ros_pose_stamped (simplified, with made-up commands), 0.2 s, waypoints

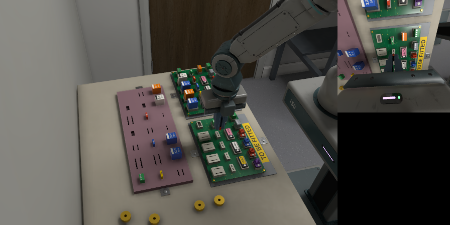R 437 -8 55, 0 1 -100, -100 0 0, 4. Base. Camera 711 566 730, -15 -69 -71, -98 22 0
pose: {position: {x: 0.4373, y: -0.0078, z: 0.0547}, orientation: {x: -0.707, y: 0.707, z: 0.003, w: 0.001}}
gripper: {position: 0.0040}
base: {forward: 0.0000, left: 0.0000, turn_left: 0.000}

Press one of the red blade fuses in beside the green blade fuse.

pose: {position: {x: 0.4373, y: -0.0077, z: 0.0466}, orientation: {x: -0.707, y: 0.707, z: 0.002, w: 0.002}}
gripper: {position: 0.0000}
